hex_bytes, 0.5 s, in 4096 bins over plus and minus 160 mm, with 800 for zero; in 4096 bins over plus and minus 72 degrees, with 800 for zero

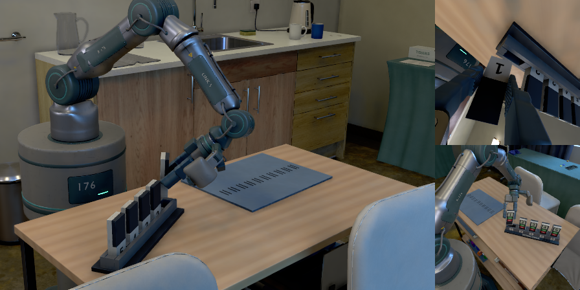R -119 592 1441, -74 68 4, 3 10 -100, 47. Base. Camera 697, 1 32 95, 100 -2 0

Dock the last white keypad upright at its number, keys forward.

7CA8E785090B84A9A8827800800800
